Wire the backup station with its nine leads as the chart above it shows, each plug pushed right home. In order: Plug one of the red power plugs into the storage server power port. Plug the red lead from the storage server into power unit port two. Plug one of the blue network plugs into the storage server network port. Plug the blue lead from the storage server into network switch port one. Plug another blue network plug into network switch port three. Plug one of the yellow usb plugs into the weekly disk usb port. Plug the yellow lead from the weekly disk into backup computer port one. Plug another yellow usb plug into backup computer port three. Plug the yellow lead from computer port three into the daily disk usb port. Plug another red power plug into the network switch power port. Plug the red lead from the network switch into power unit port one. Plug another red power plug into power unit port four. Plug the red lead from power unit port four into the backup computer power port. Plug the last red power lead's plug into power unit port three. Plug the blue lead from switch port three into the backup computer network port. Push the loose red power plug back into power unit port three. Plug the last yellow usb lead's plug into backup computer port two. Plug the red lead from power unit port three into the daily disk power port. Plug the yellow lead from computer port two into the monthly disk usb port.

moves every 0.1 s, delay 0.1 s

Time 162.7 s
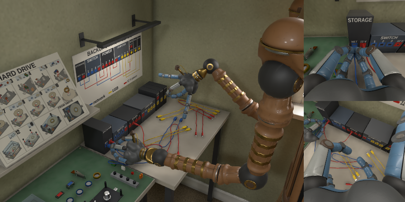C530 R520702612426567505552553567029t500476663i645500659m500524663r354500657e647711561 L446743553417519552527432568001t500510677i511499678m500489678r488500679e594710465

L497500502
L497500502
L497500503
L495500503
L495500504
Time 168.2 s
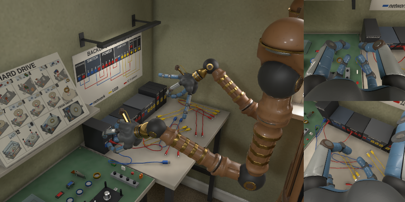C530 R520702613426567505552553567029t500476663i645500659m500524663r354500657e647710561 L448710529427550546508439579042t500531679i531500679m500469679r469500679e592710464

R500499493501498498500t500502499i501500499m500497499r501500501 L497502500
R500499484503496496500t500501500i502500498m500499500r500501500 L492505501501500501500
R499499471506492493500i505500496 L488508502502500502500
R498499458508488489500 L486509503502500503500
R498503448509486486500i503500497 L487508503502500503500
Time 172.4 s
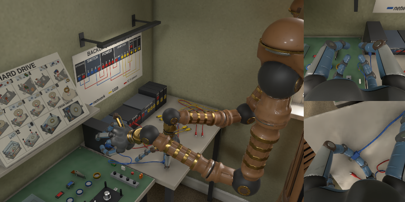C530 R512758538493600500500500600011t500484659i643500660m500515659r355499658e616703568 L439715531424545548511437577042t500531679i531500679m500469679r469500679e585711458

Ri492500506m500483489r508500506
Ri492500506m500483487
Rt500511493i492500505m500482487r508500506
Rt500511492i492500505
Ri492500505m500482486
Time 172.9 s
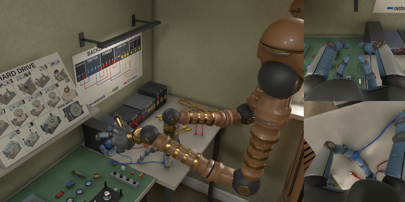C530 R513758538493600500500500600010t500485660i635500666m500514660r356499659e616703568 L439715531424545548511437577042t500531679i531500679m500469679r469500679e585711458

Rt500512492i492500505
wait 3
R501499501t500511492i492500505m500482486
R500495501
R499488501
R498481501500499500500t500511492i492500505m500483487r508501506
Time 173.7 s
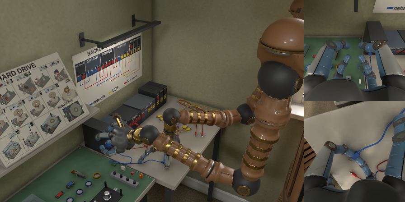C530 R513757538493600500500500600009t500485660i629500670m500514660r358499660e616703568 L439715531424545548511437577042t500531679i531500679m500469679r469500679e585711458

R497477501500496500500i491500505r508501506
R498476503500493500500i492500504m500482486r508501505e489494510
R498478507500485500500t500512491i492500504m500481485r508500505
R498483511500477500500r508500505
R498488514501468500500r508500505
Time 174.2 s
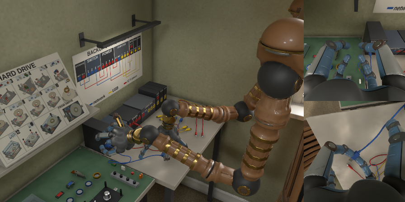C530 R510745540493600499482500598009t500486660i618500676m500515660r370500669e612700573 L439715531424545548511437577042t500531679i531500679m500469679r469500679e585711458

R499493517502462501500r508500504
R499497517504461503500r508500504
R499498517506461506500r507500504e509500516 L503499500
R500499517508463511500e522505512 L507499502503500498500
R501500516508466515500r504500502e534512503 L511500505506501495500
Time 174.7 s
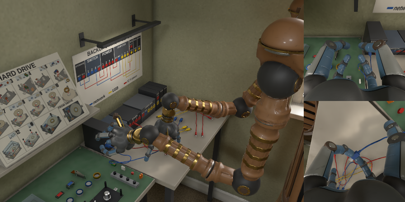C530 R509743549486599500421489561009t500486661i616500677m500515660r381500675e617701580 L439715531425545548511436576042t500531679i531500679m500469679r469500679e587711459

R501500513507471516500 L515501508509501493500
R501499511506477516500 L518502509511502491500
R501499509504479516500 L520502510511502490500
R500499509503480515500 L521503510512502490500e511498513
R500498510501481515500 L523503512514503489500e513498515
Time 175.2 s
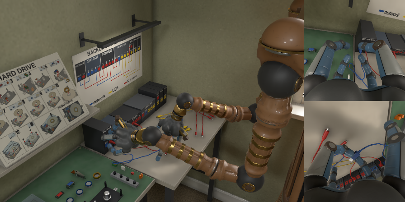C530 R508742556457590496410458513009t500486661i616500677m500515660r385500677e639709569 L449717536433546559501422562042t500531679i531500679m500469679r469500679e593710465

R500498510500482515500 L524503512515503488500
R499497510500482516500 L525503512515503487500
R498496512498481518500 L527504513517503486500
R498495514497481520500e508500487 L529505515518504485500
R498493516495482521500e505500501 L530505517518504485500
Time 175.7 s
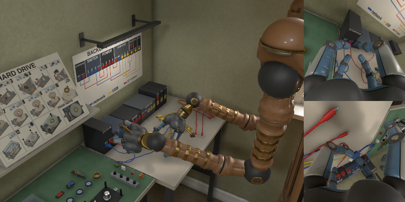C530 R506740562437573475428432484009t500486661i615500677m500515660r385500677e648711550 L463719544448540575482408536042t500531679i531500679m500469679r469500679e602709474

R496489518492484525500 L531506517519504484500
R496487522490489526500 L532506517520504483500
R494484522489493525500 L532506517520504483500e515494518
R492482524488496525500 L533506517520504484500
R491483526488499524500 L532506517520504484500
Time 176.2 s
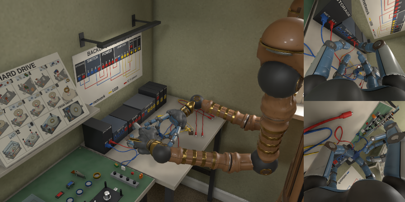C530 R502732571420533450470406485009t500486661i615500677m500515660r385500677e648711555 L481721554463522590455411503042t500531679i531500679m500469679r469500679e612705485

R490484527489500521500 L532506517519504484500
R491487526492500516500 L529506515517504486500
R493492521495500509500 L521504511513503490500
R495495513498500504500 L513502506508502493500
R497498504 L506501502504502497500
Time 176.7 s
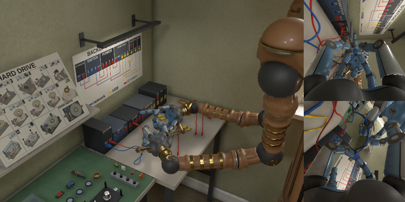C530 R497724585415501447499400500009t500486661i615500677m500515660r385500677e645710569 L496724563471501596434428481042t500531679i531500679m500469679r469500679e619701490

hold
R501499498 L500499498
hold
hold
hold
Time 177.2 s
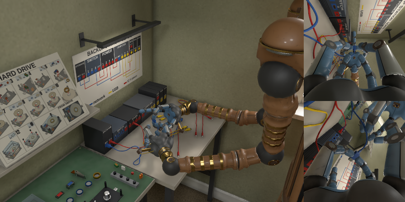C530 R496724586415500447500400500009t500486661i615500677m500515660r385500677e645710570 L497724563472500596432429480042t500531679i531500679m500469679r469500679e618702490

R500500498 L500500498
R500500497
hold
hold
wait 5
B500493500
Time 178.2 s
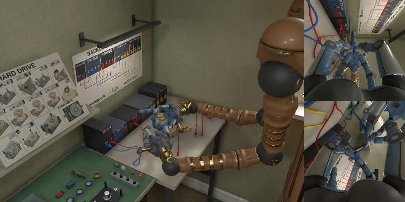C530 R496724585415500447500400500009t500486661i615500677m500515660r385500677e645710570 L497724563472500596432429480042t500531679i531500679m500469679r469500679e618702490

B500479500
B500466500
B500458500
B499458500
B499466500
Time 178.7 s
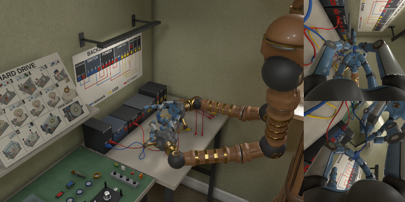C530 R506724601415500447500400500009t500486661i615500677m500515660r385500677e654710585 L507724579473500596432429481042t500531679i531500679m500469679r469500679e627702505

B500481500
R498499494500500500500
R497499494 Lm499499500
hold
hold
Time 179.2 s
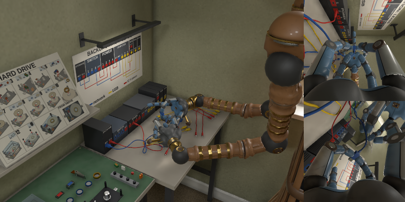C530 R507724603415500447500400500009t500486661i615500677m500515660r385500677e656710589 L508724581472499596432429480042t500531679i531500679m500469679r469500679e629702509

hold
hold
hold
hold
Lm501500500
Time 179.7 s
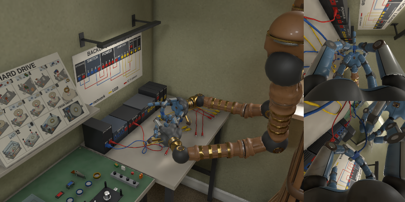C530 R508724605415500447500400500009t500486661i615500677m500515660r385500677e657710589 L509724582472500596432429480042t500531679i531500679m500469679r469500679e630702509

hold
hold
hold
Lm499500500
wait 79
L502499503500501500500t500496500i497500500m500503500r504500500
